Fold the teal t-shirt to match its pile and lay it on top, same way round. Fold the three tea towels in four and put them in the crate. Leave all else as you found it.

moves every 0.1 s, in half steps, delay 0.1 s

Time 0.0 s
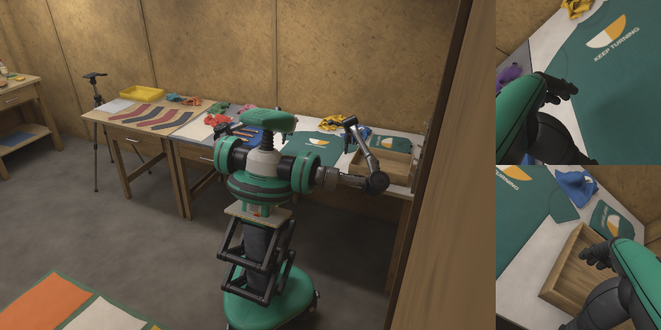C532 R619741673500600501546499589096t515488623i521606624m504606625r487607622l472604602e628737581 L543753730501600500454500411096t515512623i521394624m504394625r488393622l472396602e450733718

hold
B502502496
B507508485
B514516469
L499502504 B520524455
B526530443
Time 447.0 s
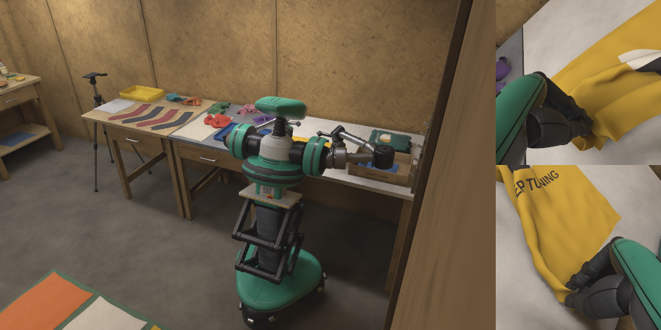C532 R610780711495599487533514593000t514536626i522550626m501551627r487547622l473549609e646727620 L548776764500600498460499409000t516456625i522449626m504449627r488453622l473451610e458759743

R511458523 L480458511500508500500
R514452528496500501500 L475450514499510501500
R513452527494500503500 L473450516497512503500
R511458525494500503500 L476458516497512503500
R509468517493500501500 L477470514496512501500e480478503
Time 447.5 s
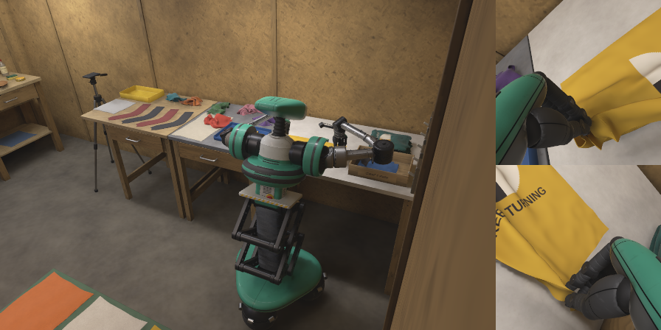C532 R613769718494598484533517593000t514536626i522550626m501551627r487547622l473549609e646722626 L542765767498600497452497412000t516456625i522449626m504449627r488453622l473451610e454754744

R506480511492500503500 L477480511494512503500
R503488506490500504500 L475492509492510506500
R501492504487500504500 L476498504489510509500
R501496501484500504500 L477502500483512511500
R500498503486498506500 L477504494480512514500
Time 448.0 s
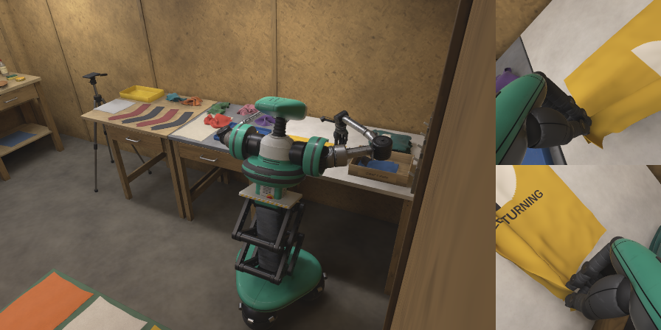C532 R614766719491596474532528590000t514536626i522550626m501551627r487547622l473549609e646720632 L536763769492599489444486418000t516455625i522449626m504449627r488453622l473451610e451751744

R499500501486498506500 L479506490480508514500
R499502499486500506500 L482508487483506511500e497486503
R497508494487500504500 L484514484486506511500e490480501
R496516490489500503500 L484522484487504510500e489488500
R491528483490500504500 L486532480487504510500e490502496
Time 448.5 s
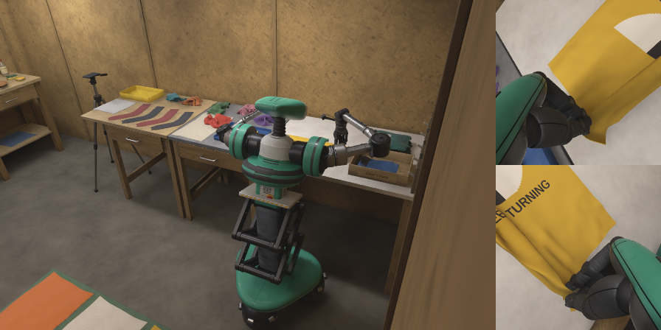C532 R613767718487592463530539587000t514536626i522550626m501551627r487547622l473549609e646720636 L531766765481595476441469425000t516455625i522449626m504449628r488453622l473451610e450748745

R487538479492500503500 L486540477489502509500
R484546473492500503500 L487546476490502507500
R484552468492500503500 L484552476492502509500
R486546472 L487546479493502507500
R489534477496500501500 L491534483
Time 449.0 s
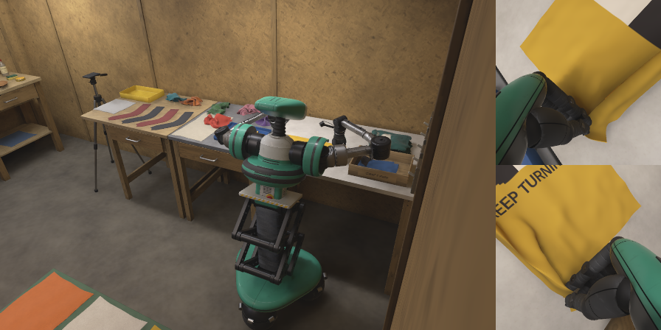C532 R610779711485589456529546584000t514536626i522550626m501551627r487547622l473549609e646724634 L527778759473591468442459430000t516455625i522449626m504449628r488453622l473451610e447752742

R493518487 L496518490499500501500
Re500492497
hold
hold
R500500500
